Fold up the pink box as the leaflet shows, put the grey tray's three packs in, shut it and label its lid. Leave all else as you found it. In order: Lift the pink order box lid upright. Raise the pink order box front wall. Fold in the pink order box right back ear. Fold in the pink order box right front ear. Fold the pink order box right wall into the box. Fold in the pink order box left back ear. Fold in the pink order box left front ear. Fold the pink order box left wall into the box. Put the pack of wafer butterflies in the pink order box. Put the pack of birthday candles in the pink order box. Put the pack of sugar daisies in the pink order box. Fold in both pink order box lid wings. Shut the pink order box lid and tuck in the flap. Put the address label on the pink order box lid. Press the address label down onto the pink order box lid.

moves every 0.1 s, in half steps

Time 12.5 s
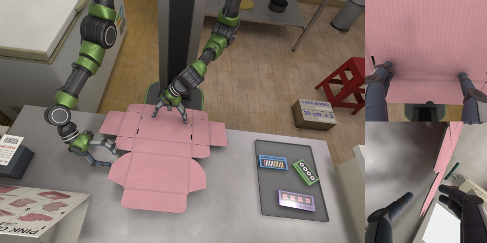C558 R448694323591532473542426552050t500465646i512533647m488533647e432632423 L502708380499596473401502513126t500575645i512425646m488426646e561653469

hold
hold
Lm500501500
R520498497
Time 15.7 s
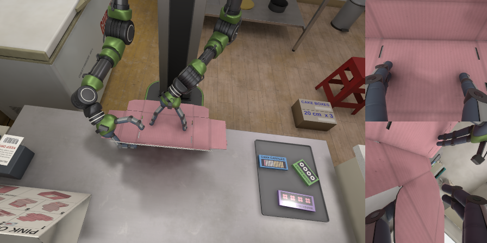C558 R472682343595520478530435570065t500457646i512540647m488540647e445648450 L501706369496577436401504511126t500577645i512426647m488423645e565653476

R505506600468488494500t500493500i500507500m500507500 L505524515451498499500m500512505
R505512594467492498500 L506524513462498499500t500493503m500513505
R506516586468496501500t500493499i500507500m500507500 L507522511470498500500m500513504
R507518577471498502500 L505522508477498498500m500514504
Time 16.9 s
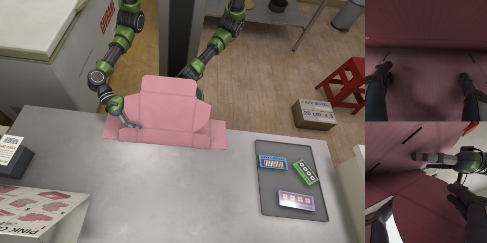C558 R474687369596515477527461588087t500446645i512550647m488550647e451653477 L501706370496552415401506509126t500576645i512426647m488425646e571652483

R495472445522498493500 L506514502512500496500t500490504
R493468423533498491500t500504500 L507512498523500496500t500490504
R493468405541502494500 L506512496536500496500
R496472396543506499500 L505512493547500494500m500515505
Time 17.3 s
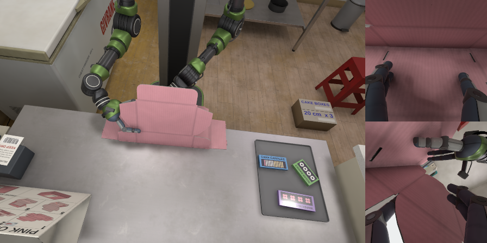C558 R473683359597514480524448582083t500450645i512550647m488550647e448652466 L501706370496559419401506509126t500575646i512426647m488426647e570653482

R498478390539510504500 L504512491555500495500t500490503
R498484390533514508500 L504512489562500493500
R469490412524512509500t500500501 L505514491558500494500
R418492446t500499501 L507514494544500495500t500491503
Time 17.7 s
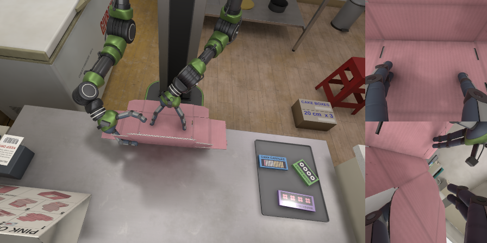C558 R472680343595521478530434569082t500450645i512550647m488550647e445648450 L501706369497580440401505511126t500574645i512426647m488426647e564653474

R369492479 L506514496531500497500m500514504
R338492499504502501500t500498500 L507516498525500496500
R360486525511512487500 L504516500520500497500t500492503
R415478556528528459500 L504516500520500499500
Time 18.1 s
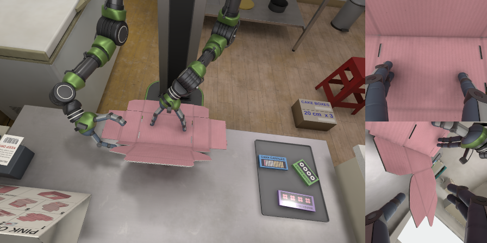C558 R451679341595522477532432566084t500449646i512550647m488550647e437645444 L501706368498588453401504511126t500574645i512426647m488427647e561653468

R475482583544544435500t500507500i500492500m500492500 L504510500518500498500m500513504
R519490597554554418500t500511500i500489500m500489500 L504498500516500497500m500513504
R546504594561558412500t500511500i500488500m500488500 L504486500515500499500t500492504m500512504
R562518585565560411500t500511500i500488500m500488500 L504474500513500499500
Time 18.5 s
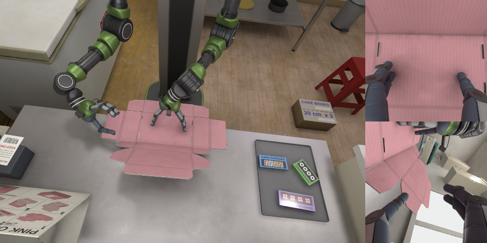C558 R449677353589496455515409538066t500457646i512541647m488541647e442651460 L501705368499592461401504512125t500571647i512426647m488432649e559653464

R578530576567560412500t500512500i500488500m500488500 L513470494513500499500t500496502m500507502
R592538567569562413500t500512500i500488500m500488500 L530476483515500499500t500503499m500495499
R602542570570564415500t500513500i500488500m500488500 L548486475520500499500t500507497m500490497
R604544582570564415500t500513500i500487500m500487500 L559494469522500500500t500507497m500489496
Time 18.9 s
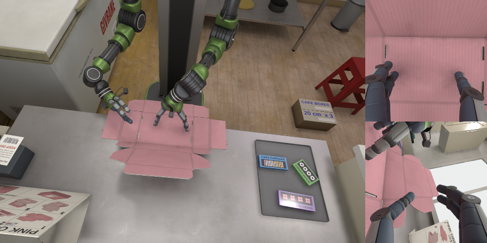C558 R462681363563483425477403503040t500471646i512528647m488528647e454653483 L505702366499595469401503512123t500570648i512426647m488433649e557653460

R591544605571564420500t500513500i500487500m500487500 L562498466522500500500
R569546630572560422500t500504499i500497499m500497499 L563500464522500500500
R543546648572554427500t500514495i500489497m500489497 L552508470518500498500t500501499
R519546659573546431500t500504499i500497499m500497499 L535520481
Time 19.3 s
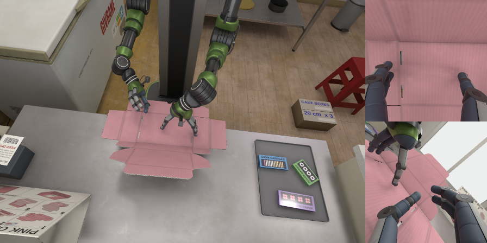C558 R473689380530497405438424483018t500482645i512517646m488517646e457648511 L514702361499598480401502512126t500574646i512426647m488427647e557651453

R510546662571540435500t500514495i500489497m500489497 L518534492
R509546664570534434500t500498502i500500501m500500501 L507542498
R519558659570534432500t500505498i500496499m500496499 L502538501
R531578651570536428500t500512494i500490496m500490496 L502526501
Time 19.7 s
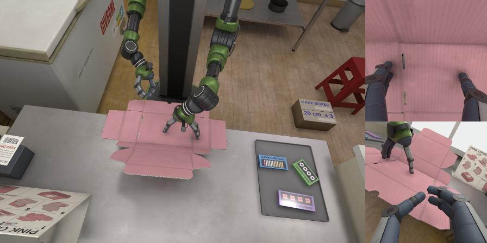C558 R474697405514527405412459475005t500489644i512511645m488511645e455638531 L516706360500598482401502512126t500575645i512426647m488425646e557651450

R538606610569538430500t500501500i500499500m500499500
R541634545565536435500t500504499i500496499m500496499 Lm500501501
R534632483556530446500t500489505i500507503m500507503 Lt500500501
R529604440543520460500
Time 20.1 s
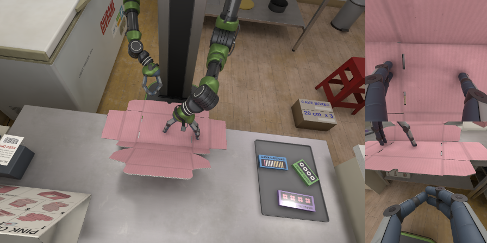C558 R480715417512555417401500486000t500494642i512507644m488507644e443638531 L516707360499598482401502512126t500575645i512426647m488425646e557651450

R520564435528510476500 Lm500502501
R513532454
Ri500501501m500501501
R502506490 L501524503t500499500
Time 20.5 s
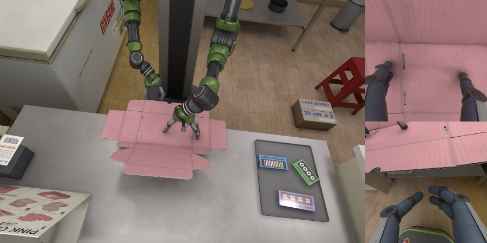C558 R482723409514563423401511491010t500486645i512513646m488513646e446643521 L516706360499598482401502512126t500576646i512426647m488425646e557651450

Lm500502501
hold
Lm500503502
hold
Lm500504502
R500502494
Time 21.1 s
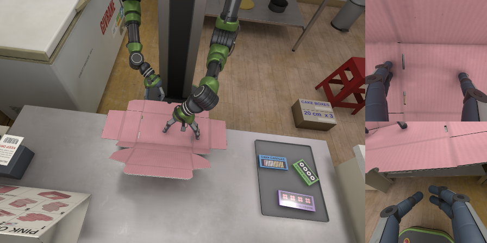C558 R482724409514563424401511491010t500486645i512513647m488513647e446644521 L516706360500598482401502512126t500575645i512426647m488425646e556651450

hold
hold
Lt500499501m500505502
hold
hold
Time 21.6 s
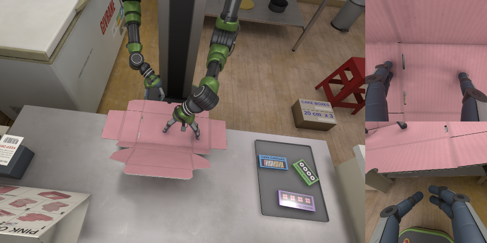C558 R482724408514563424401511491010t500486645i512513647m488513647e446644521 L516706360500598482401502512126t500576646i512426647m488425647e557651450

R499492463
R496482437 Lt500498500
R496464441
R498446471504500500500 Lm500506501
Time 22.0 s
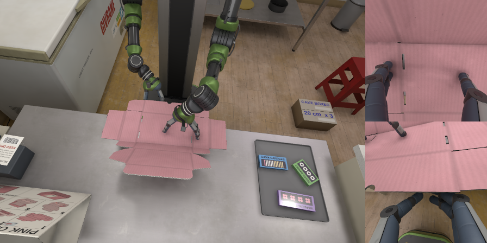C558 R482721401514563424401511491010t500486645i512513647m488513647e448646517 L516707360500598482401502512126t500575645i512426647m488425646e556651450

R498430495
R499418504507500498500 Lt500498501
R500414494506502500500 Lm500507503
R500416483508500501500
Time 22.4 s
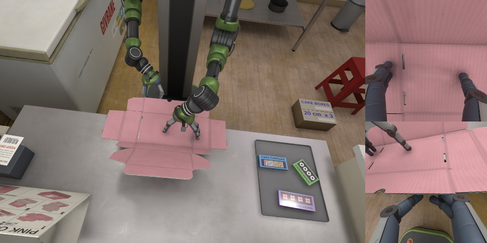C558 R482709402515565426401512492010t500486645i512513647m488513647e448644521 L516707360499598482401502512126t500576645i512426647m488425645e557651450

R499422470510500502500 Lt500497502
R498432461513500500500
R497442452515500501500i500499499 Lm500508503
R496450443515500499500
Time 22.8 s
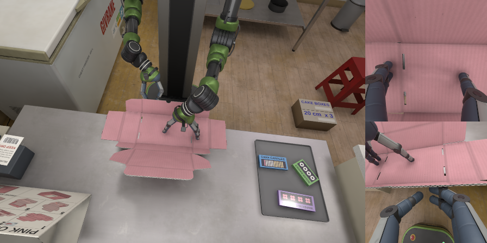C558 R481699396515570431401513492011t500486645i512514647m488513647e449645519 L516707359500598482401502512126t500576645i512426647m488425646e556651450

R496462437517500500500
R496472432517500500500 Lm500508504
R496486432515500499500i500499500
R497496435515500499500 Lt500496502
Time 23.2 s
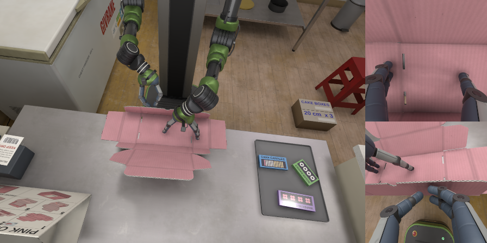C558 R481695387515576437401514494009t500486645i512511645m488513647e451649508 L516706359500598482401502511126t500576645i512426647m488425647e556651450

R498506444513500500500i500501501
R499510452511500500500
R499508463i500502501 Lt500496501m500509503
R500506478
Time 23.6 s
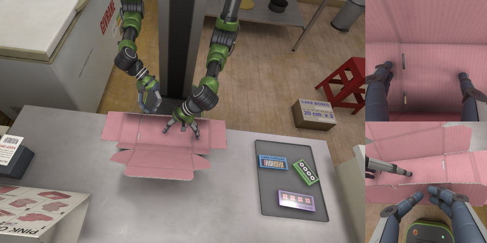C558 R481696381515579441401515495009t500486645i512511646m488513647e451651499 L516706359500598482401502511126t500576645i512426647m488425647e556651450

R502502507497500501500i500503502
R503494533491500501500i500504502
R505496560485500501500
R507508579480500501500i500505502
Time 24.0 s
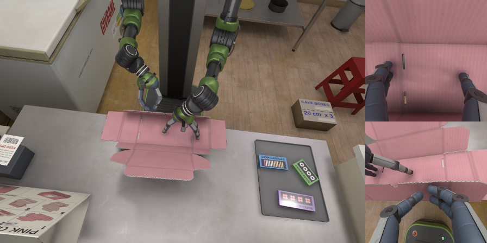C558 R481695386514577437401514494010t500486645i512512646m488513647e451650503 L516707359500598482401502511126t500576645i512426647m488425647e556651450

R507524584478500500500
R506540581478500502500i500504501 Lt500495502m500510503
R503548565480500501500
R497548552487504501500i500501500
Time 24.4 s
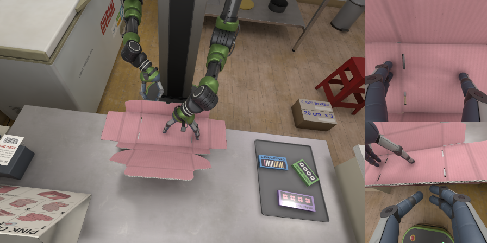C558 R482700397514569429401513492012t500486645i512516648m488513647e449645518 L516707359500598482401502511126t500576645i512426647m488425646e556651450

R470522546500526496500i500498499
R439490543512550492500
R416466535518566487500 Lt500495503m500511504
R407456525520572486500
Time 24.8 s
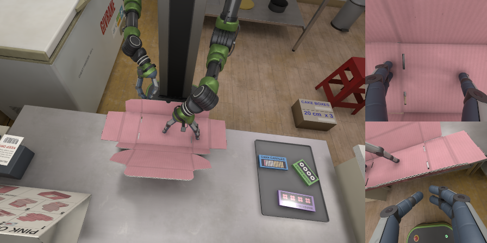C558 R472699404500572431403516517011t500486645i512514647m488513647e448641527 L516707359500598482401502511126t500576645i512426647m488425646e556651450

R408454511518572485500i500499500 Lt500494503
R411456499516572485500
R409456485513570483500 Lm500511504
R411460471508570478500 Lt500494502
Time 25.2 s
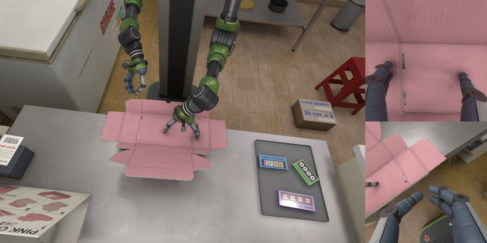C558 R458693404482579441418521553010t500486645i512513647m488513647e450638531 L516706359500598482401502511126t500575646i512426647m488425646e556651450

R414468444505570470500 Lm500512504
R420482417504568461500
R436498391500560453500
R453510375499548451500
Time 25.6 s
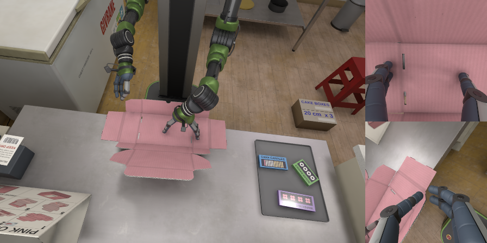C558 R446690391480584450446534577010t500486645i512513647m488513647e456644521 L516706359500598482401502511126t500576645i512426647m488425646e556651450

R468518368496534449500
R475516367495524451500 Lm500513504
R478512366492514452500
R478506366492506454500 Lm500513505
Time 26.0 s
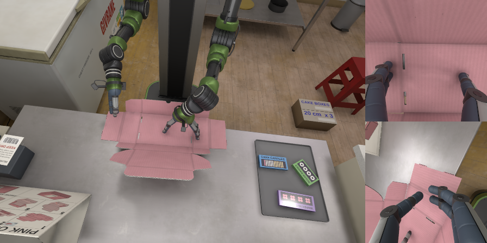C558 R443693371496586449467547582010t500486645i512513647m488513647e456651501 L516707359500598482401502511126t500576645i512426647m488425646e556651450

R480500364491498456500 Lt500493502
R480494364491494456500
R487494365492488459500
R492496362494482459500 Lm500514505
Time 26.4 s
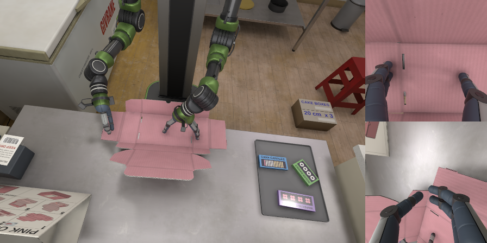C558 R441693350518582446477557579010t500486645i512513647m488513647e452653479 L516707359500598482401502511126t500575645i512426647m488425646e556651450

R503504362500476461500 Lt500493503
R510512365506470462500
R524522374514466463500
R535530389519464467500 Lm500515504
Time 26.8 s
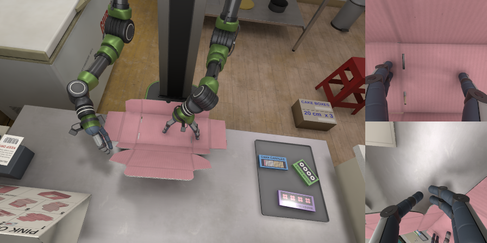C558 R443695330543578454476559578010t500486645i512513647m488513647e443649453 L516706359500598482401502511126t500575645i512426647m488425647e556651450

R552536413521462472500
R564538437520462480500 Lt500493503
R566534461516468487500 Lt500493504
R559526479512474492500
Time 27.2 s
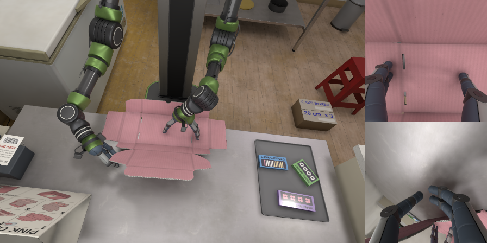C558 R453701320559576472468554578010t500486645i512513647m488513647e437636428 L516706359500598482401502511126t500576645i512426647m488425646e557651450

R541518494 Lm500515505
Lm500515505
L502524505t500492503
hold
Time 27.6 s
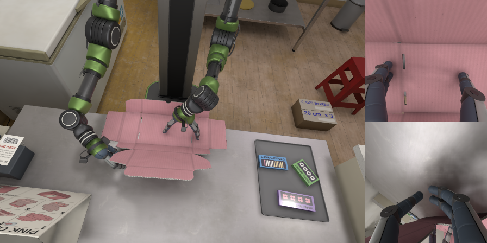C558 R457702320561576476465553577010t500486645i512513647m488513647e436631421 L516706359499598482401501511126t500575646i512426647m488425646e557651450

Lm500516505
Lt500492502
hold
Lm500516506
R502500501 Lm500517506
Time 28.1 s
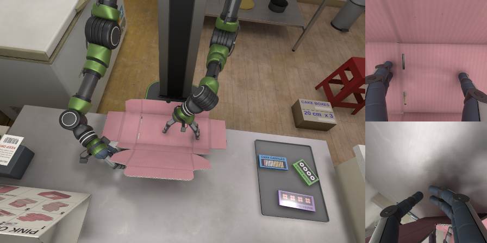C558 R457702320561576476465553577010t500486645i512513647m488513647e436631421 L516707359500598482401502511126t500575645i512426647m488425646e557651450

hold
hold
R486496531479500494500
R471488562460500492500
R470484585462500494500 Lm500518505
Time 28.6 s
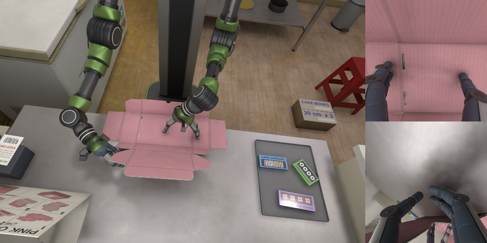C558 R455702323562573471465559573010t500486645i512513647m488513647e437636427 L516707359500598482401502511126t500575645i512426647m488425646e556651450

R482478587475500499500
R496478584490498505500 Lt500492504
R508478582497496507500
R521474581
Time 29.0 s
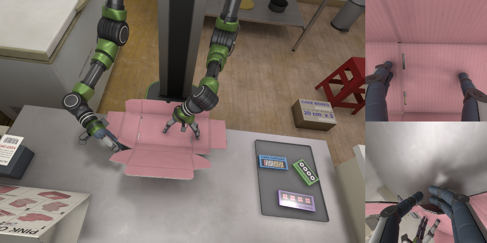C558 R453698335562570464464566566010t500486645i512513647m488513647e440646445 L516706359500598482401502511126t500576645i512426647m488425646e556651450

R536472580499498504500
R556470572 Lm500518505
R574474560497500501500 Lt500491503
R585484540495502502500 Lm500518506
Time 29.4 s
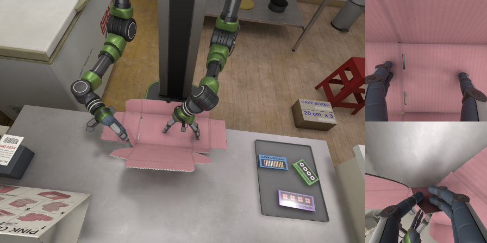C558 R459694347561571464463566565010t500486645i512513647m488513647e445651459 L516706359500598482401502511126t500576646i512426647m488426646e557651450

R590496521492502505500
R591510502489504507500 Lm500519506
R586520487486504508500
R574528481486504508500
